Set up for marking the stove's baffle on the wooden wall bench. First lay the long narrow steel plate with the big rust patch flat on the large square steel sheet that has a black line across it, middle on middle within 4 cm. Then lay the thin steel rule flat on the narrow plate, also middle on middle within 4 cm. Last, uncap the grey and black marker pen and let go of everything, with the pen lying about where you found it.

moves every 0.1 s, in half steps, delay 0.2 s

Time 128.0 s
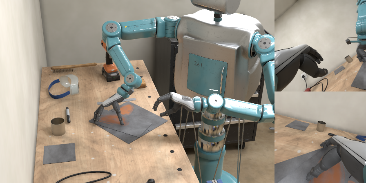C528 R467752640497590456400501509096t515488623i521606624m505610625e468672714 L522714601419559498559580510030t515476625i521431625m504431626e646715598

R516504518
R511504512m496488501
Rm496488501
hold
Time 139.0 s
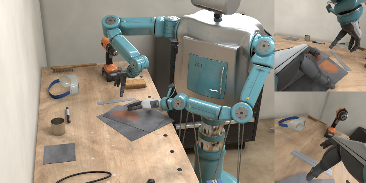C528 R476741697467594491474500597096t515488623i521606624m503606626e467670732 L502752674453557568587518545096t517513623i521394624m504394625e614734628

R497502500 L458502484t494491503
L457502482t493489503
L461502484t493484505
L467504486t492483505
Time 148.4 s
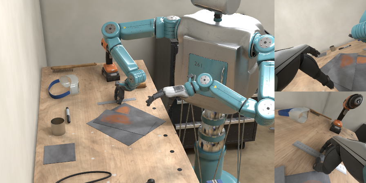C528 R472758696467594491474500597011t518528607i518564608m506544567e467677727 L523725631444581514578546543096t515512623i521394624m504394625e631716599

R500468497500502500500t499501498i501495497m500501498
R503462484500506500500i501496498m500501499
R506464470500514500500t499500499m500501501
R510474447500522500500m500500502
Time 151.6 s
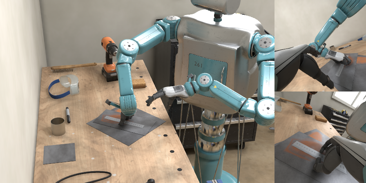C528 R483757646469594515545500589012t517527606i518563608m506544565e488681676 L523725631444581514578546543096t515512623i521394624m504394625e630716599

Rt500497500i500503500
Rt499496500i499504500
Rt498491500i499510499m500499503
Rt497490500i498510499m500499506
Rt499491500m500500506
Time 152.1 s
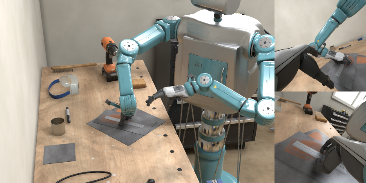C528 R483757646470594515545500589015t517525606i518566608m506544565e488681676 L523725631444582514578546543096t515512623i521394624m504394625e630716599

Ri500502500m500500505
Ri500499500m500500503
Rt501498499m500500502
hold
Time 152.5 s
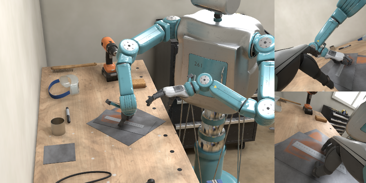C528 R483757646469594515545500589029t516516607i516575607m506543572e488681676 L523725631444581514578547543096t515512623i521394624m504394625e630716599

Rm500500501
Rt501499499
hold
Rt501500499 Li499500500m500507500
Rt500500499 Li497500500m500533494
Rt500500499 Li495500500m501556473
Lm502552457
Rt500500499 Li497500500m503530460
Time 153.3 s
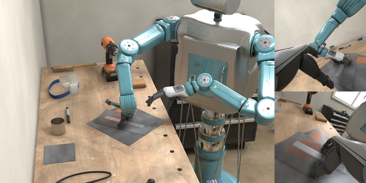C528 R483757646469594515545500589027t517517607i516574607m506543574e488681676 L523725631444581514578546543096t515512623i520394624m504404625e630716599

Rt499500499 Lm502510476
hold
Lm500501494
Rt499501500
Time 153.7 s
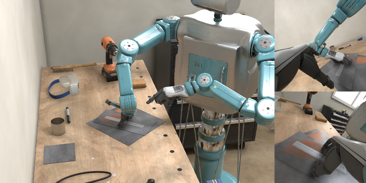C528 R483757646470594515545500589026t517518606i516574607m506543574e488681676 L523725631444581514578546543072t515512623i516395624m506456580e630716599

R501494499t499502500i500498500
R501484499t500504499i501496499m500500498
R500466500500498500500t501506499i501493498m500500497
R500454500500496500500t501501500i500498500m500500501
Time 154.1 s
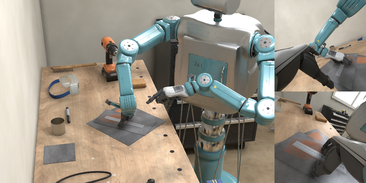C528 R483757646470594515545500589025t516519606i516574607m506543574e488681676 L523725631444582514578546543072t515512623i515394624m506457575e630716599

R493450502503490500500t501502501i500499501m500500502
R486454504504482498500t500501501
R476468505506474497500t499500500i500499500
R468482509508468497500t500503499i501496499m500500498
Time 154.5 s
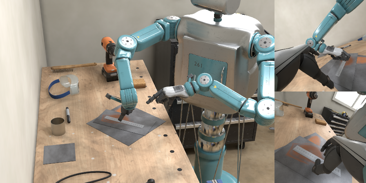C528 R483748646469594515542500591019t517522606i517570607m506543574e486676677 L523725631444581514578547543072t515512623i515394624m506457575e630716599

R464492513508464497500t500501500i500499500m500501500
R462494512508462497500t500503500i500498500m500500499
R462496512508462497500t500500501i499502501m500500501
R462498512508462497500
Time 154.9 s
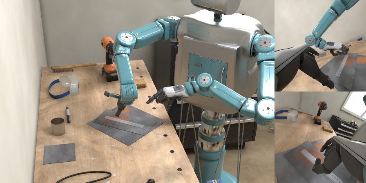C528 R477744648468594512521494598016t517524606i518567607m506543573e484672679 L523725631444581514578546543072t515512623i515394624m506457575e630716599

R462498512506462497500t500499500
R461496511506462497500
R461496513508462497500
R462496512508462497500
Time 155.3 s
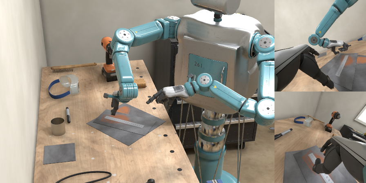C528 R469743650468594508493489599017t517525607i517569608m506543574e482669682 L523725631444581514578546543072t515512623i515394624m506457575e630716599

R462496512508462497500
R461496513507462495500 L497500500
R460496512507462495500 L489500498499500501500
R460496512507462498500 L474500496496498504500t500498501i500503501
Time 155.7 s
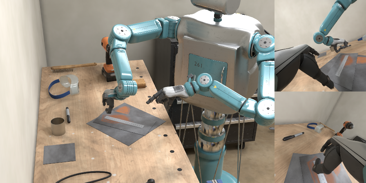C528 R461742652469595505465484592017t517524606i517569608m506543574e478666687 L523725631444581514578546543072t515512623i515394624m506457575e630716599

R462496512507462498500 L451500491493494510500t500492502i500508502
R462498512507462495500 L430500488491492513500t500488501i500513501
R460496512507462495500 L409500485488490516500t500487501i500515498
R461496513508462497500e481498548 L397500483487490521500t500490500i500511494e430512542
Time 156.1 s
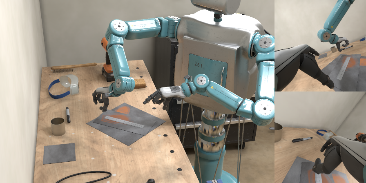C528 R453741655470595501441480578017t517524606i517569608m506543574e475663694 L517725630441580511575550543068t515510624i515397625m506457575e627717601

R462496512508462497500e479510556 L397500483487490521500i500511486
R462498512507462495500e479516562 L409500485488490519500i500511485
R461496511506462497500e481520566 L430500488491492513500t500501497i501511488
R460496512507462498500e484522569 L451502491493494510500t500497494i501510495
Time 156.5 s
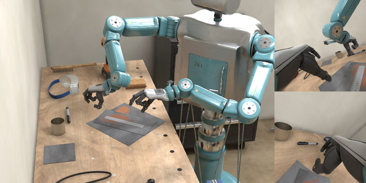C528 R444741657473596499421479557017t517524606i517569608m506543574e471662704 L497725626431572500565563542044t515495627i516415619m506457575e613720609

R460496512507462498500 L473500494t500491487i501507499
R460496512507462495500 Lt501489483
R462496512507462495500 L499498499t500490487i500502500
R462496512506462497500e497506557 Lt501491493
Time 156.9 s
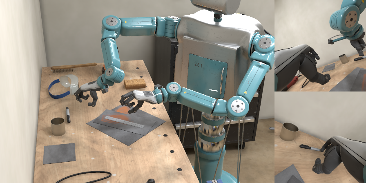C528 R436740659476597497408478532017t517524606i517569608m506543574e468665717 L485725624426567493559569542034t516492620i517428608m506457575e604721615

R461496511506462497500e499512558 Lt500494499
R460498512508464497500e501506550 Lt500496499i501506498m500500498
R461502511507466498500 Lt500501499i500501500m500499500
R464508508504470498500 Lt501498499i500499500
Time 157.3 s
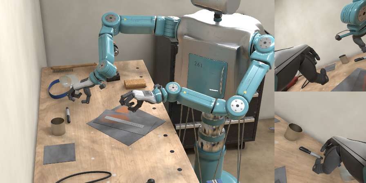C528 R428739661480598496402480505017t517524606i517569608m506543574e467666729 L485724624426567493558570542021t516480607i517430608m506457575e604721616

R466524505503478497500e501518517 Lt501497500m500500501
R467536500503486497500
R474542498 Lt500498500
R481536497
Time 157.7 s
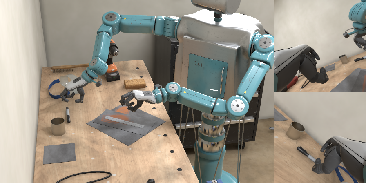C528 R420741663483598496403482483017t517524606i517569608m506543574e467668734 L485724624426567493558570542019t517477607i517431608m506456574e604721616

R489526498499500501500
R493514499
hold
hold
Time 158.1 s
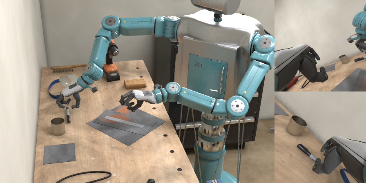C528 R416749663483599496404483480017t517524606i517569608m506543574e467671731 L485724624426567493558570542017t517476607i517430608m506457574e604721616

R500500500
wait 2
R499510499
R497520500
R496532502
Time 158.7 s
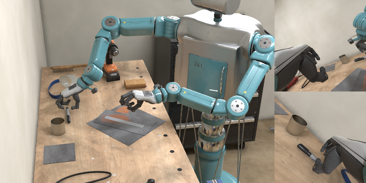C528 R416749662483598496404483480017t517524606i517569608m506543574e467671731 L485724624426567493558570542017t517476607i517430608m506457574e604721616

R496536502
R497530500
R499520499
R500510500
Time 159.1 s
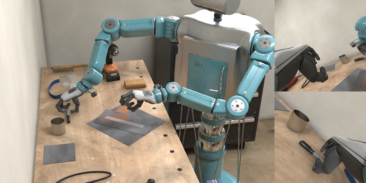C528 R415755663483598496404483480017t517524606i517569608m506543574e467674729 L485724624426567493558570542017t517476607i517430608m506457574e604721616

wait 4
Rt501499501
R500502500
Rt501502501i500497500
Rt501504500i501495500
R500500500
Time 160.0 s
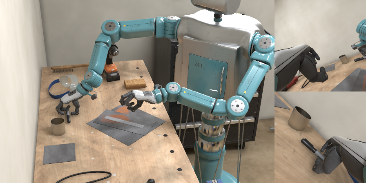C528 R415757662483599496404483480017t517525606i517569608m506543574e467675728 L485724624426567493558570542017t517476607i517430608m506457574e604721616

Rt501504500i501495500
Ri500495500
Rt500502500i500495500
Rt500502500i500495500
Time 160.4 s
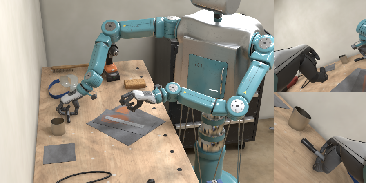C528 R415757662483599496404483480010t517529606i518563608m506543574e467675728 L485724624426567493558570542017t517476607i517430608m506457574e604721616

Rt500503500i501495500
Rt500504500i500495500
Rt500502500i500499500
R500502500t501507496i502492495m500500499
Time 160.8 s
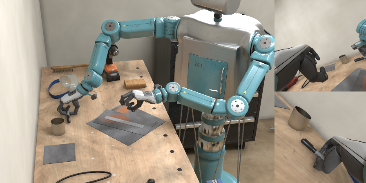C528 R415757662483598496404483480005t517531606i518558608m506543574e467675728 L485724624426567493558570542017t517476607i517430608m506457574e604721616

Rt502516491i503485489m500500497
Rt503522486i505479484
Rt503520488i504480485m500500497
Rt503521488i504478485m500500497
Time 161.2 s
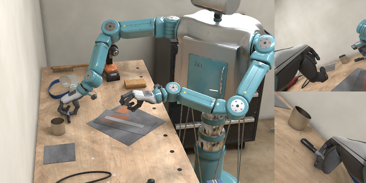C528 R415758663483598496404483480001t518534605i520557607m506544572e467675728 L485724624426567493558570542017t517476607i517430608m506457574e604721616

Rm500500497
Rm500500497
Rm500500497
hold
